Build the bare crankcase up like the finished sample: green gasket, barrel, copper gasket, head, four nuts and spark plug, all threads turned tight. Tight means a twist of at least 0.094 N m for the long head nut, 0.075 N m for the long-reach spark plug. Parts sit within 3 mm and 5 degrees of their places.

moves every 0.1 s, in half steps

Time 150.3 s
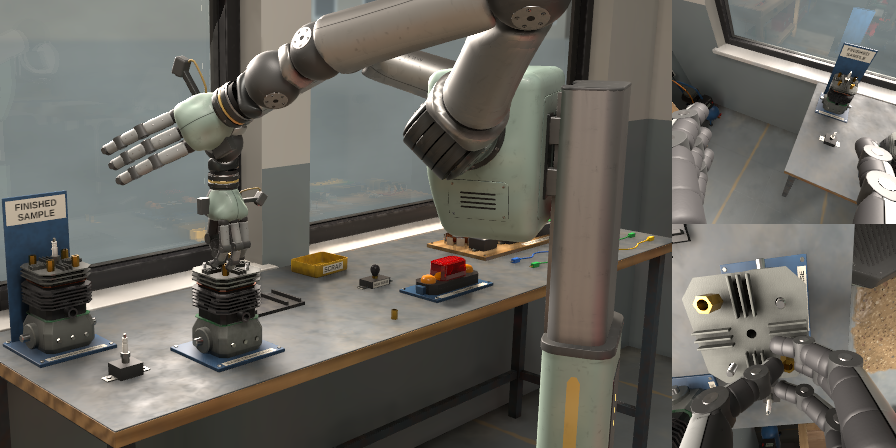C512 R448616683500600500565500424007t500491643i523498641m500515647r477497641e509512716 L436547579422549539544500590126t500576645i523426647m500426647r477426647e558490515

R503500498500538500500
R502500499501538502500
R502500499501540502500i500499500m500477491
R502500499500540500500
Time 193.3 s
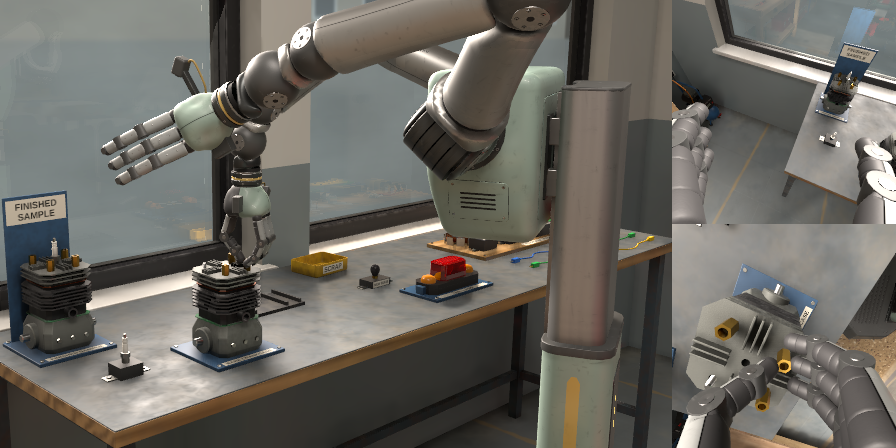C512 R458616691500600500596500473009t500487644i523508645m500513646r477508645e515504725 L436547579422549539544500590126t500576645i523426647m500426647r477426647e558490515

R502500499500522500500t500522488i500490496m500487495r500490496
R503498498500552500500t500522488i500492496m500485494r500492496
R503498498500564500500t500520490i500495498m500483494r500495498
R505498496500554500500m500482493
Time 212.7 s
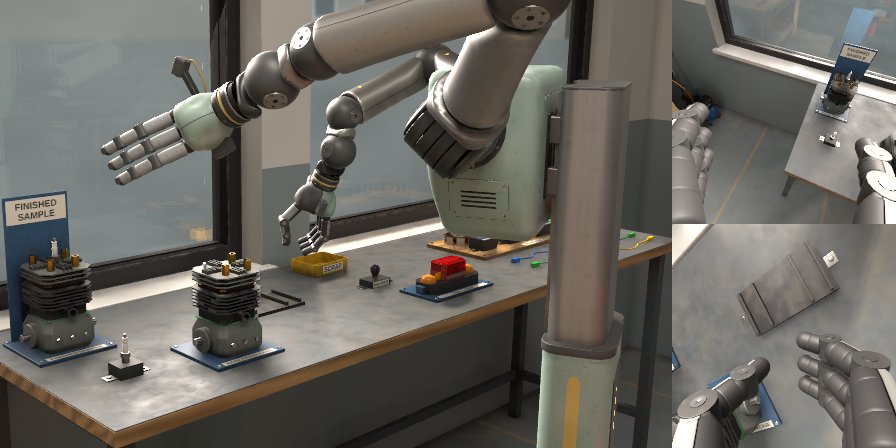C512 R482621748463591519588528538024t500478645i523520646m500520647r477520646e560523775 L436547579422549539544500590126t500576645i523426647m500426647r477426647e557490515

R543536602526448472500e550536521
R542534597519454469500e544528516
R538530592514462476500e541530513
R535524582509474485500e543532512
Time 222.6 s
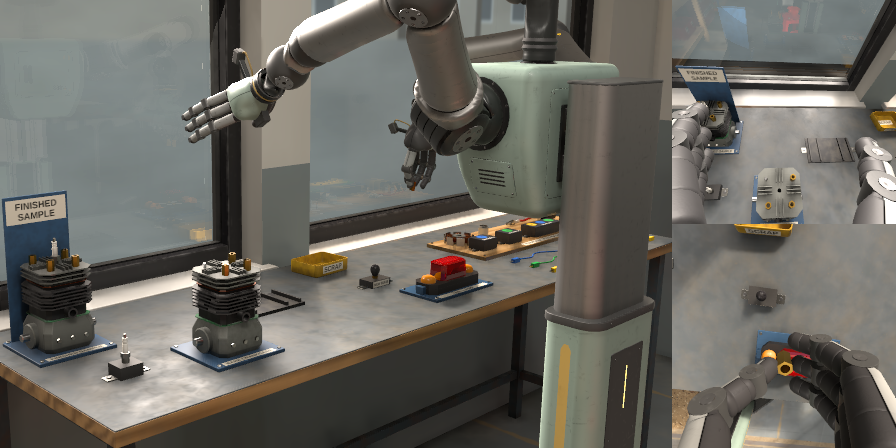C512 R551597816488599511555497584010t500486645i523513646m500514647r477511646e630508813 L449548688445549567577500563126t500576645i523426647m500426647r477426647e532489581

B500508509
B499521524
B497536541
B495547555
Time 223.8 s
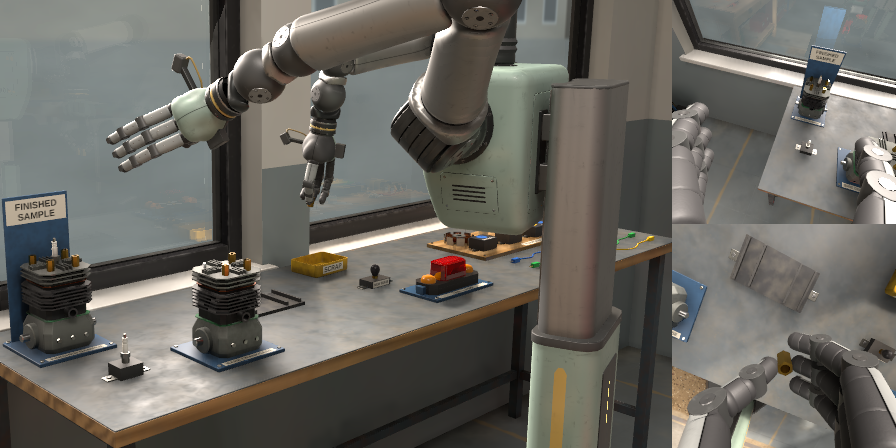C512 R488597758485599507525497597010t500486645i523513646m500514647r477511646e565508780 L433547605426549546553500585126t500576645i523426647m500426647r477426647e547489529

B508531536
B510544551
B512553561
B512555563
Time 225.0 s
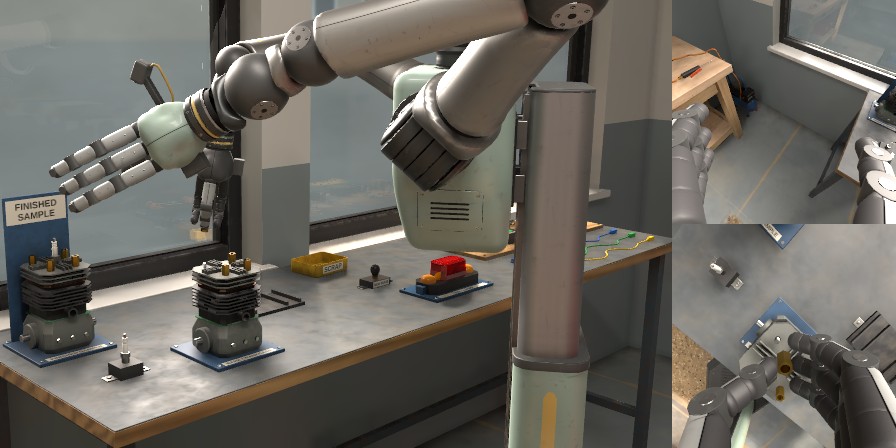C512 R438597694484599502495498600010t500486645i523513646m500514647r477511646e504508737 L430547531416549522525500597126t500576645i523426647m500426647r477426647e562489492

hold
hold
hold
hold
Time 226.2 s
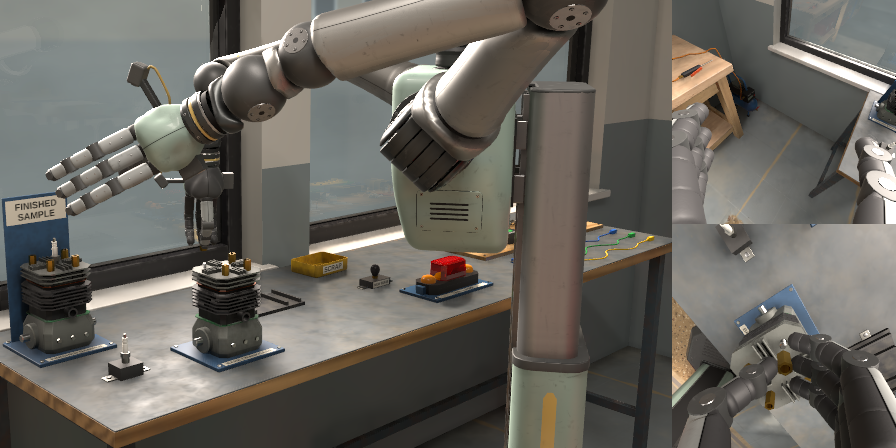C512 R437607691498600500467499594010t500486645i523513646m500514647r477511646e496511731 L430548530416549522525500597126t500576645i523426647m500426647r477426647e562490491

R503520498500492497500
hold
hold
hold
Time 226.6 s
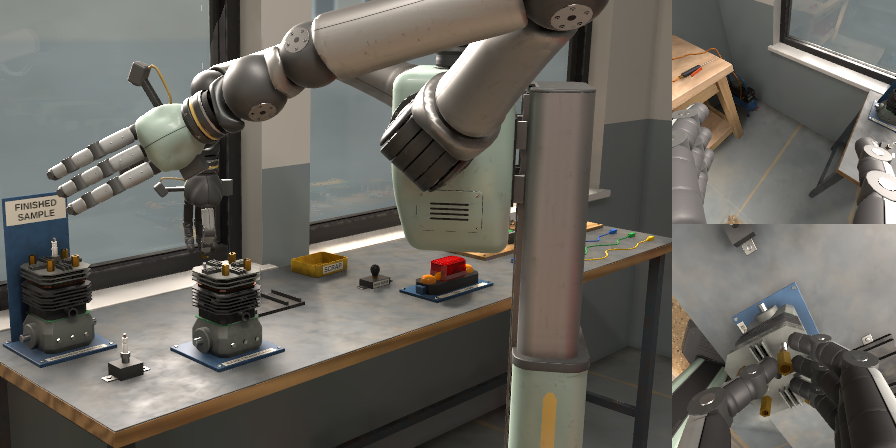C512 R437610691499600500464500593010t500486645i523513646m500514647r477511646e495512731 L430547530416549522525500597126t500576645i523426647m500426647r477426647e562490492

hold
hold
R502500496
R502500493
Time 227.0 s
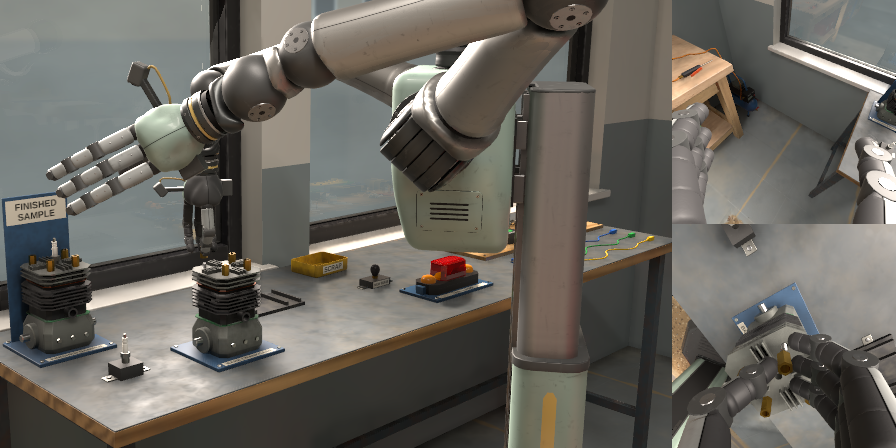C512 R437610691499600500464500593010t500486645i523513646m500514647r477511646e495512730 L430547530416549522525500597126t500576645i523426647m500426647r477426647e562490491

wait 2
R503500498
hold
R503502498
R503508500
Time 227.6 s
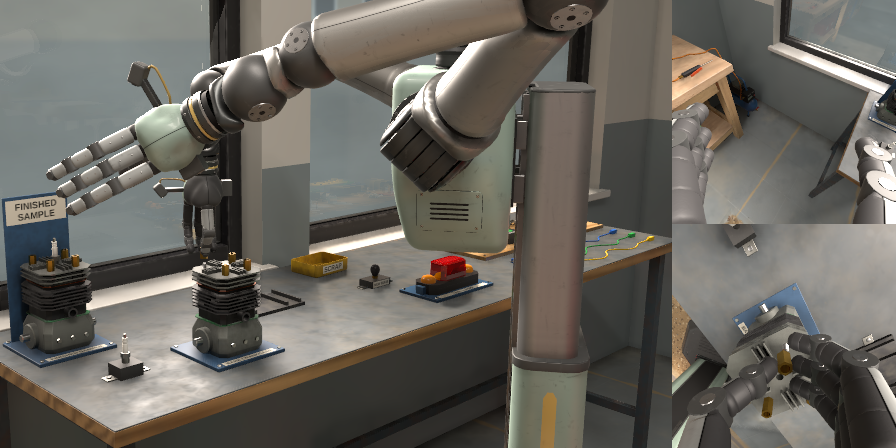C512 R437610691499600500464500593010t500486645i523513646m500514647r477511646e495513730 L430547530416549522525500597126t500576645i523426647m500426647r477426647e562490491

R501512502
R501510502
R502506499500506500500
R503504498500520500500
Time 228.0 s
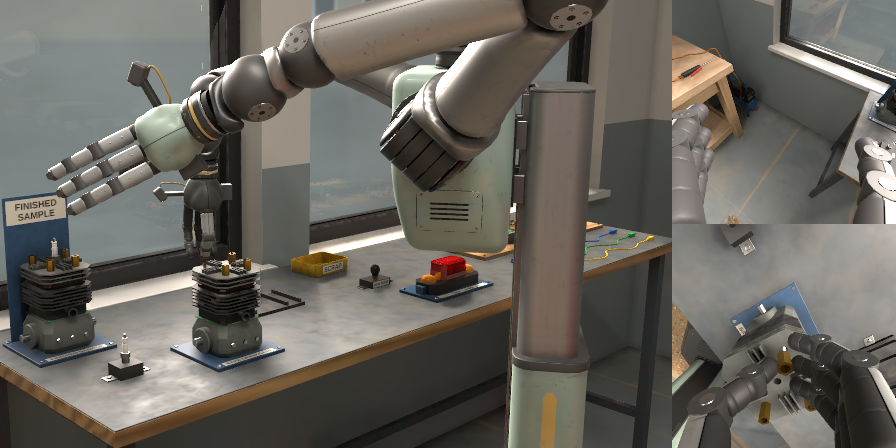C512 R437613691499600500465500594010t500486645i523513646m500514647r477511646e494514731 L430547530416549522525500597126t500576645i523426647m500426647r477426647e562490491

R502504496500532500500
R502504496500536500500
R503506498500536500500
R503506498500538500500
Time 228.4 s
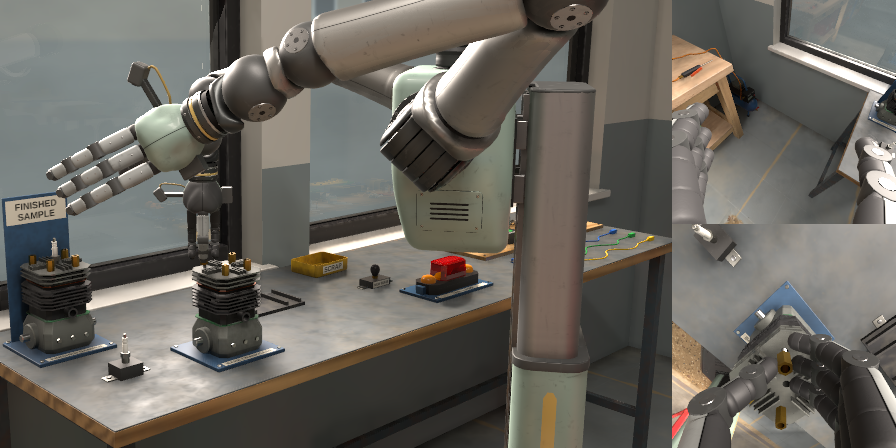C512 R437614691500600500490500599010t500486645i523513646m500514647r477511646e494516731 L430547530416549522525500597126t500576645i523426647m500426647r477426647e562490491

R502506496500538500500
R502504496500538500500
R503504498500530500500
R503502498500516500500
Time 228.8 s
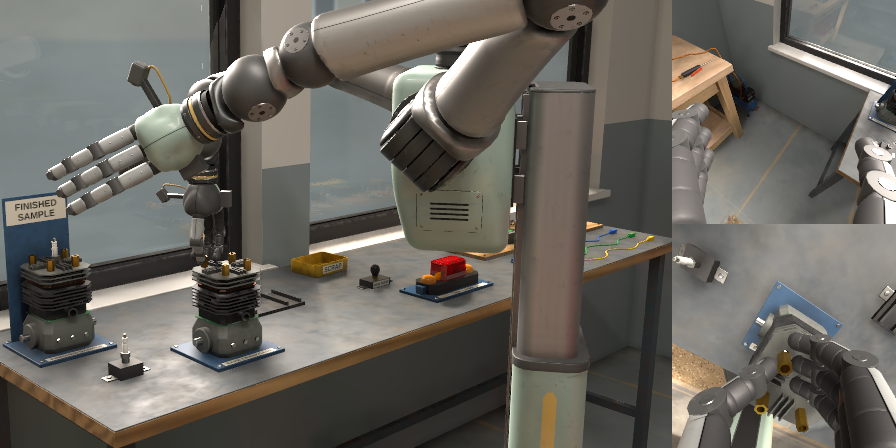C512 R437615691500600500517500599010t500486645i523513646m500514647r477511646e493518731 L430547530416549522525500597126t500576645i523426647m500426647r477426647e562490491

hold
R502500496
hold
R503500498500516500500t500504498i500499499m500495498r500499499e498500497
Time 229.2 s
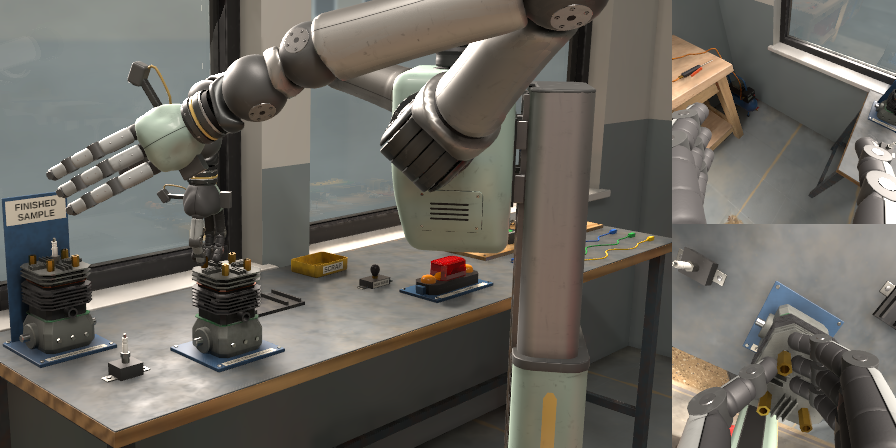C512 R437615691500600500520500598010t500486645i523513646m500513647r477511646e493518731 L430547530416549522525500597126t500576645i523426647m500426647r477426647e562490491

R503498498498556501500t500508498i500497499m500493498r500497499
R503498498500590500500t500508497m500493497e498498497
R503500498500606500500
R503498498500604500500i500498499m500492497e496504498
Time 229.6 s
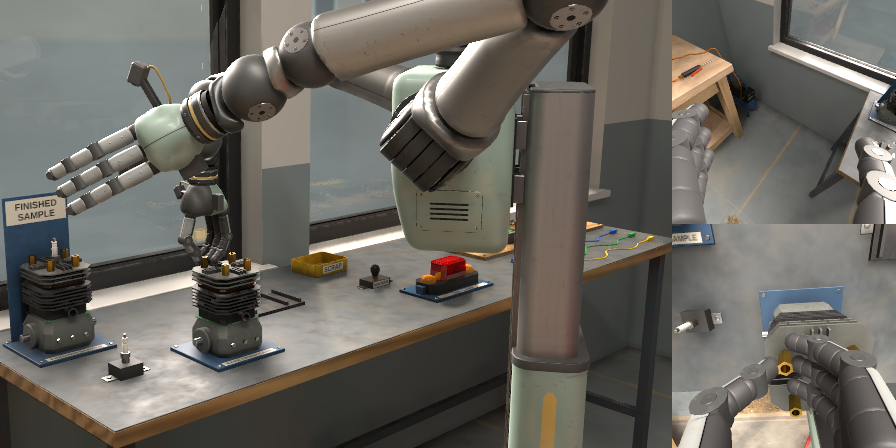C512 R437615691500600500576500565009t500487644i523510645m500513647r477509645e494518731 L430548530416549522525500597126t500576645i523426647m500426647r477426647e562490491

R504498499498604501500e498498497
R503498498500606500500r500499500
R505498496500608500500e495506497
R505498496500606500500e498500497
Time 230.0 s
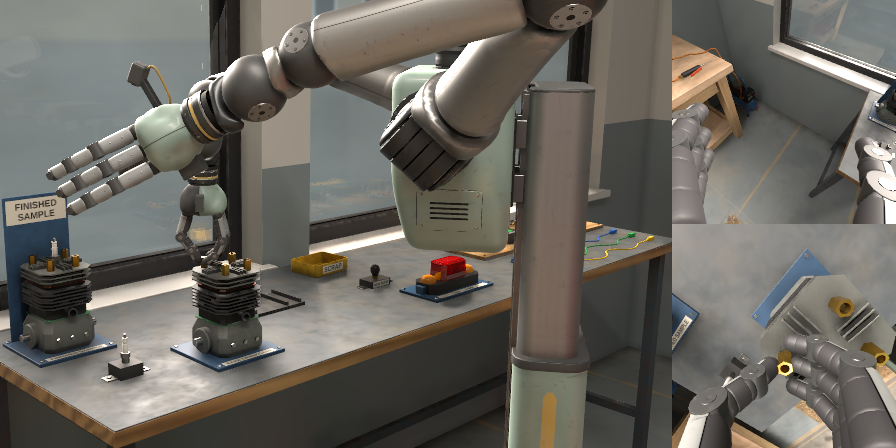C512 R437615691500600500600500492009t500487645i523509645m500513647r477508645e494518731 L430548530416549522525500597126t500576645i523426647m500426647r477426647e562490491

R505496496498606501500
R503498495498606501500e498500497
R502498496500608500500
R501496494500604500500e493512498
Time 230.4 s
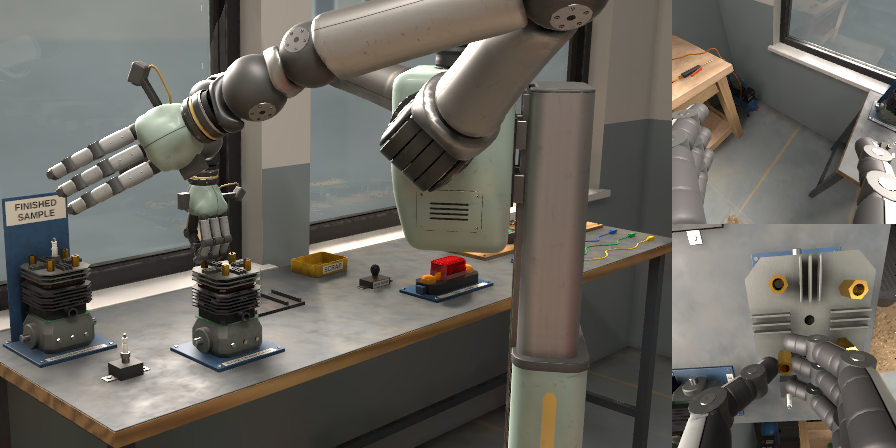C512 R437615691500600500564500423009t500487645i523509645m500513647r477508645e494517731 L430547530416549522525500597126t500576645i523426647m500426647r477426647e562490492

R501498494498604501500e496500495
R501498494498606501500
R501496494498608501500e496508498
R499498496498608501500e495504497
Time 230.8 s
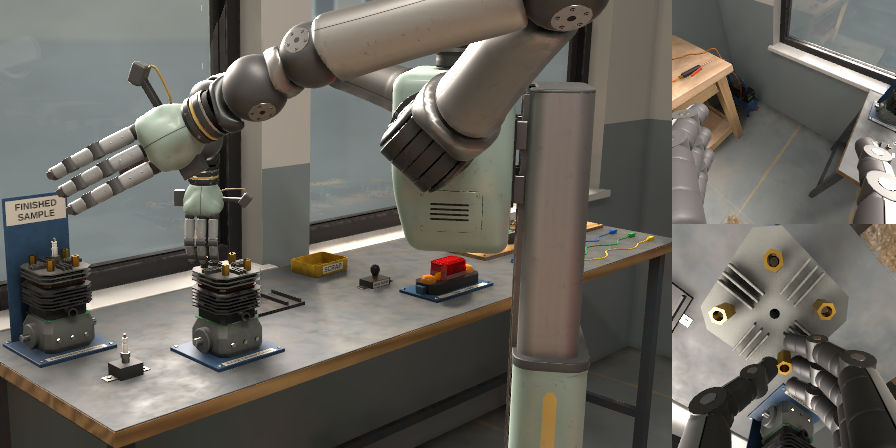C512 R437615691500600500490500401009t500487645i523509645m500513647r477508645e494518732 L430547530416549522525500597126t500576645i523426647m500426647r477426647e562490492

R499498496500606500500t500508497e493502495
R499498496500604500500e495506497
R499498496498606501500e496500495
R498496497498606501500
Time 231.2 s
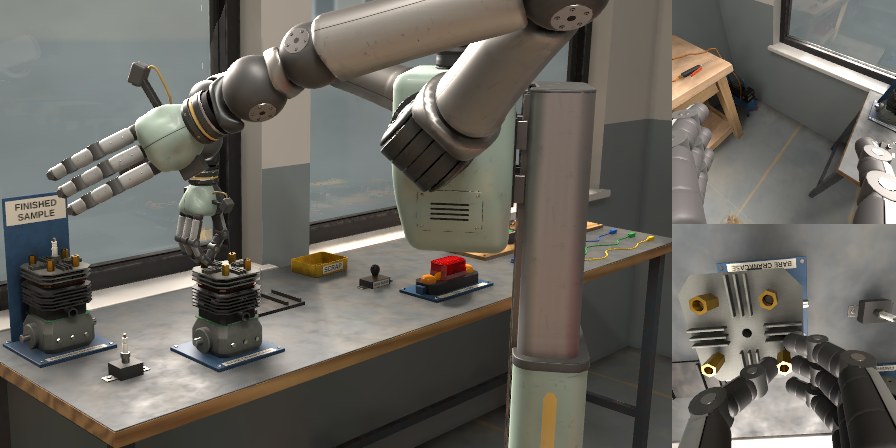C512 R437615691500600500422500437009t500486645i523509645m500513647r477508645e494517731 L430547530416549522525500597126t500576645i523426647m500426647r477426647e562490491

R498498497498606501500e496508498
R499498498498606501500t500505498m500496499e496500495
R499498498500606500500t500501500m500499500
R499498498501570502500t500499500i500501500m500501500r500501500
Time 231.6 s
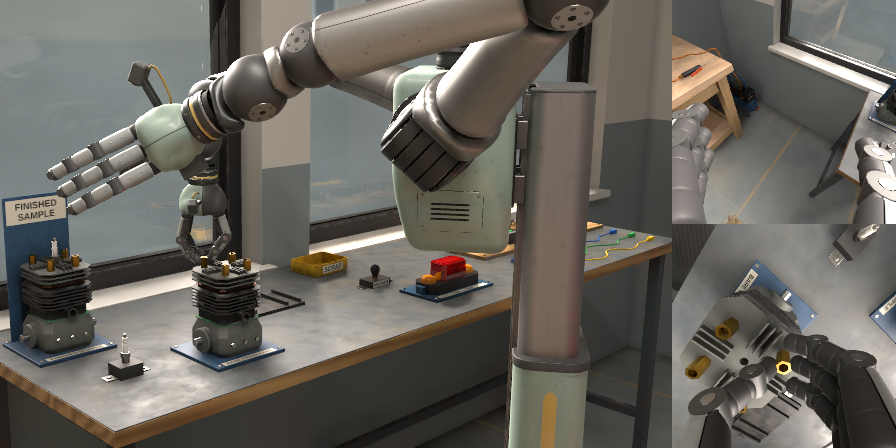C512 R437615691500600500400500507010t500485645i523509645m500513647r477508645e493518731 L430547530416549522525500597126t500576645i523426647m500426647r477426647e562490491

R499498498501490502500m500501500e496498495
R500500497500420500500t500500499i500502500m500502500r500502500
R502498496500392500500t500500499i500502500m500502500r500502500
R502500496501388502500t500498499i500504500m500504500r500504500e497484490
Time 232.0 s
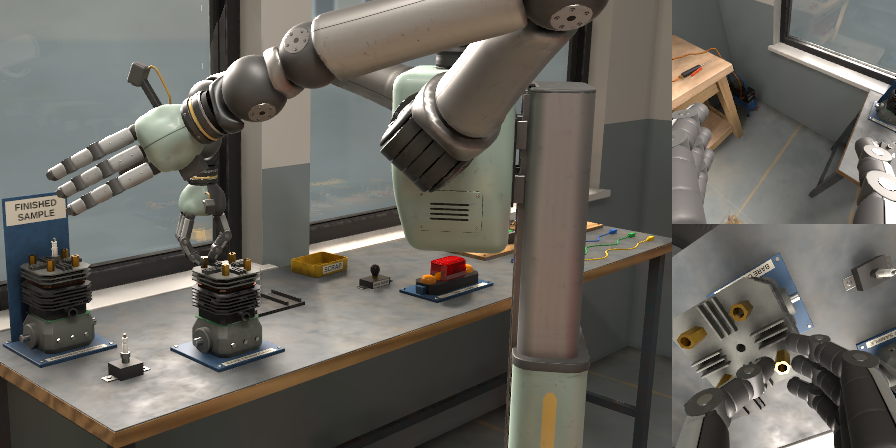C512 R437615691500600500412500453014t500483645i523511645m500515647r477509645e494516731 L430548530416549522525500597126t500576645i523426647m500426647r477426647e562490491

R502498499501388502500t500498499i500503500
R503498498502388499500t500498499
R503500498502388499500t500499500r500504501e494484487
R503500498500390500500i500503501r500504501e495498494
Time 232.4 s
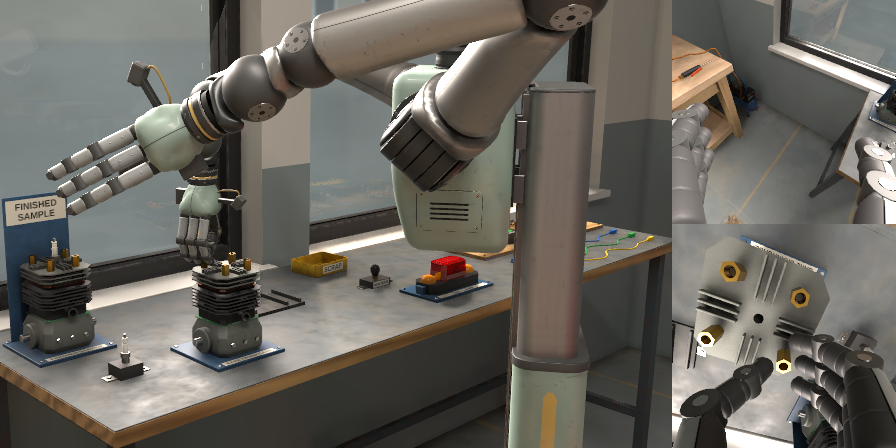C512 R436615691500600500476500403019t500481645i523513645m500518647r477513645e494511729 L430547530416549522525500597126t500576645i523426647m500426647r477426647e562490491

R505498496500388500500r500504501
R505500496501390502500i500503502r500503501e496506498
R503500498501386502500i500502501
R503500498502390499500e493504495
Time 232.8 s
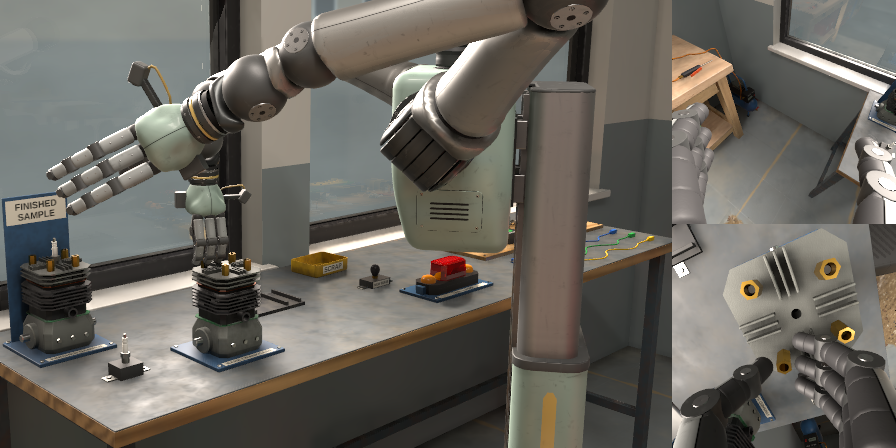C512 R437615691499600500555500417019t500481645i523517646m500518647r477516646e494511729 L430547530416549522525500597126t500576645i523426647m500426647r477426647e562490491

R503498498502390499500i500501500r500501500e494512499
R503500498502388499500
R502500499501390502500e497506500
R502498499501390502500
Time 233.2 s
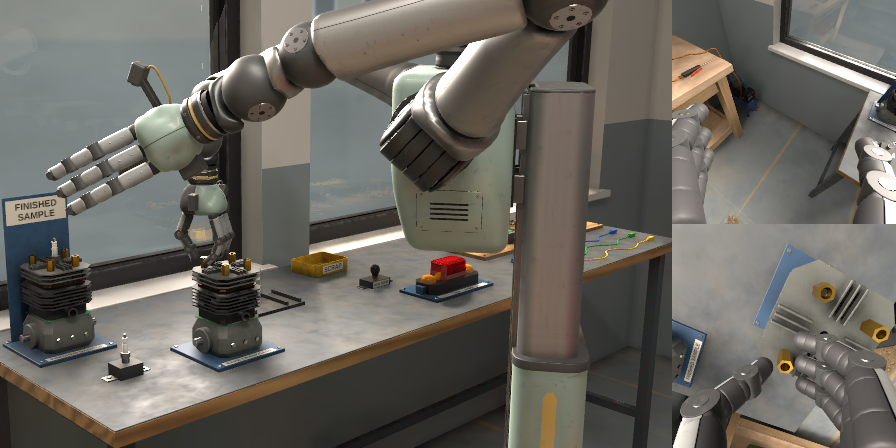C512 R437615691499600500599501484019t500481645i523517646m500518647r477517646e494511729 L430548530416549522525500597126t500576645i523426647m500426647r477426647e562490491

R504500499500388500500e496506498
R503500498500386500500e494510499
R502500499501390502500
R502500499503388500500e494510499
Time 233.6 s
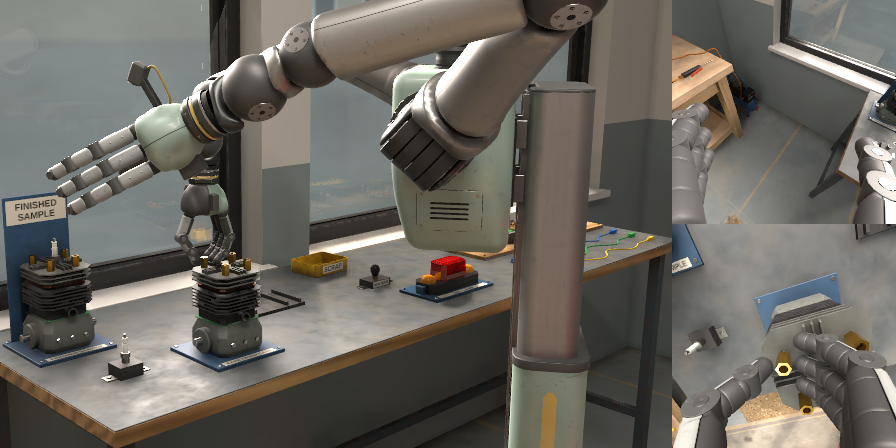C512 R437615692499600500578501562019t500481645i523517646m500518647r477517646e494510729 L430547530416549522525500597126t500576645i523426647m500426647r477426647e562490491

R502500496502386499500
R502500496502386499500e494512499
R500498497501386502500
R502500499500390500500t500502500i500498500m500497500r500498500
